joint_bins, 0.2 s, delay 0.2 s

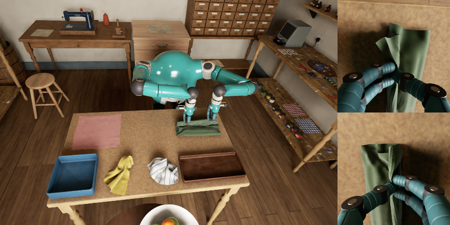R joints 130 39 -84 102 -74 83 90, 426 31 77, -2 -1 -100, -100 1 2, 0, tips 0 -5 143, 12 6 145, -12 6 145. L joints 96 73 -48 123 -81 102 74, 423 192 86, -1 -1 -100, 100 0 -1, 0, tips 0 5 142, 12 -6 145, -12 -6 145. Torso joints 371. Base. Camera 1290 -266 1000, -71 14 -69, 13 99 7

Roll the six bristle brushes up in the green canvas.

129 127 125 119 129 127 119 0 128 128 128 128 128 128 128 128 128 129 124 126 117 124 129 120 0 128 128 128 128 128 128 128 128 128 128 128 128 128
